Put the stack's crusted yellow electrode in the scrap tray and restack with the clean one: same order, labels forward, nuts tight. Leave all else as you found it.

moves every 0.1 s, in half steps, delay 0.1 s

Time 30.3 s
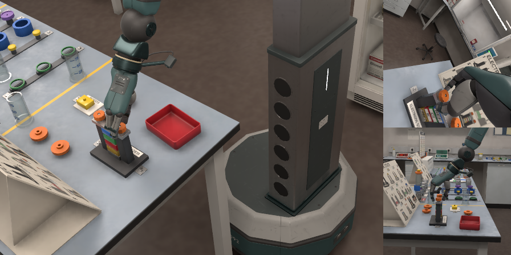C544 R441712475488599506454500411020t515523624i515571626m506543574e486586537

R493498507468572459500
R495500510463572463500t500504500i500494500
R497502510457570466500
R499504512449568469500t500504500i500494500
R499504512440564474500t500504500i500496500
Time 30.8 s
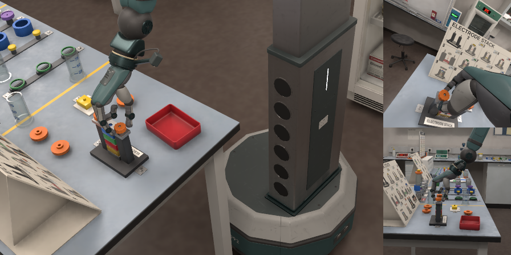C544 R441712475515593467409499458014t515526624i515567626m506543574e483586539

R501506514440554480500t500504500i500499499
R501504510459532488500t501507498i501490497
R502502502486510497500t503523492i504473490m500500497
R500498496516488505500t505537483i507461481
R499496492537472509500t505532487i507467485m500500497
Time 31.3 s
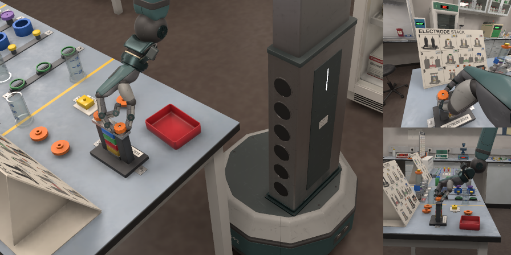C544 R441712476512581443402500479009t514529624i515564625m506543572e483590539

R499496490545462514500t506535484i508464481m500500497
R501496490543458516500t506539480i508461478m500500497
R501496490539456518500t506541479i509459477m500500497
R503496490534454519500m500500497
R505496490532452521500m500500497
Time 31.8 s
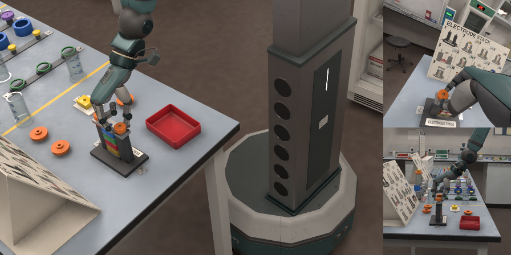C544 R440712475513597480416500445009t515530624i515564625m506544568e484586539

R505498490530450523500m500500497
R507498493526448526500
R509498493524448528500m500501498
R509500493521450530500
R511500495519450530500
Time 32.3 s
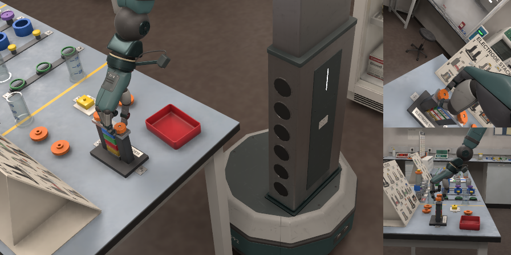C544 R440712475492600504449499414009t515530624i515563625m506544564e486586537

R510500497517450534500
R510500497515450535500
R512502499511454539500
R514502501508456541500
R514504501506458545500
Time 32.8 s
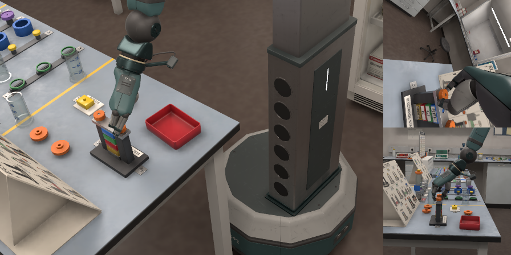C544 R441712475457590504488499401009t516531623i515564625m506545564e488586536

R512504501504462545500t503530487i506467484m500500499
R510504501501474532500t500511497i502488496
R508504499501486516500t499498500i500501500m500500501
R508502501500498502500t500497500i500503500m500500501
R504500498501508488500t500496500i500505500
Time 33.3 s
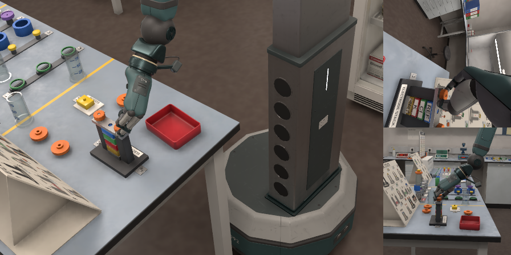C544 R441712475439579496507500400013t515528624i515567626m506544564e489588535

R498498498499526468500t501493500i500506499m500500502
R494496495497544449500i500504500m500500506
R490494495491556443500t500497500i500501500m500500506
R490494499487564445500m500500506
R492496501481570448500t500501501m500500502
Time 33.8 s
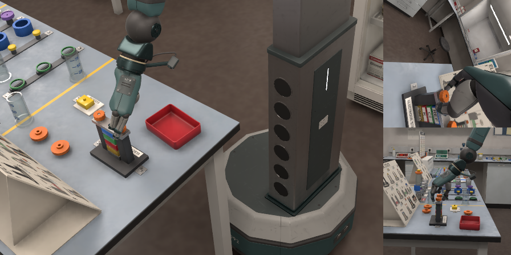C544 R441712474477597507467499406021t515522624i515571625m506544570e487586536

R494496501478566456500t500501501m500500502
R496498502484542472500m500500502
R498498502493516491500
Rm500500502
R500500500500500500500
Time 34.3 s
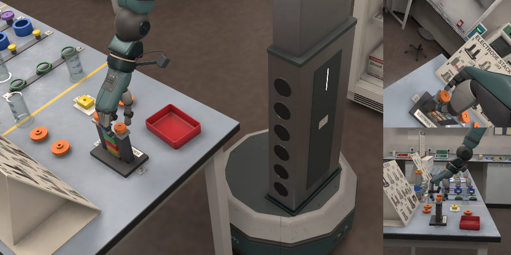C544 R441712474500600500438500421020t515523625i515571625m506544573e485586537

hold
hold
hold
R507496511t500492500i500508500
R514496519
R520496524
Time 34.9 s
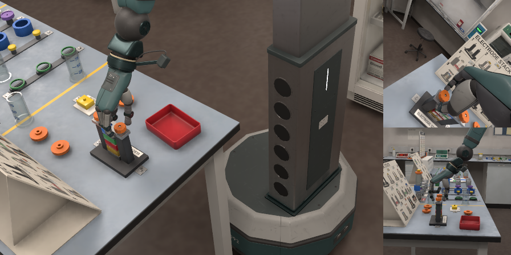C544 R442712476500600500438500421026t515519625i515576625m506544574e485584537

R522500524
R529500511500498498500
R538500499i501493500
R538500501500498498500i501489500
R529500511i501487500
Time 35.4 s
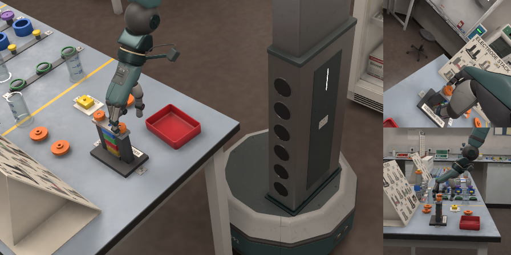C544 R447711478501600499439500421036t515515625i515588625m506544574e487581537

R508500519i500490500
R490500521i500499500
R474502522502502502500i500503500
R464500521502504502500i499506500
R455502514502504502500i498510501
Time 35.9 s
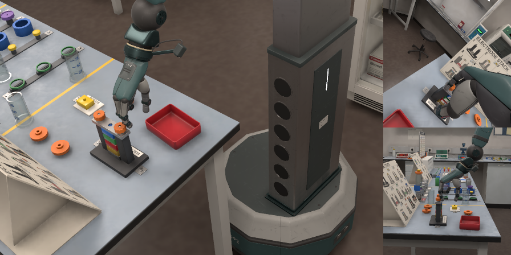C544 R449711483500600500439500421027t515515625i517570625m506544574e486579538

R453502504i497513501
R467504489i497517501
R488504479i498516500
R510500479i500501500
R524498482498498498500i501496500
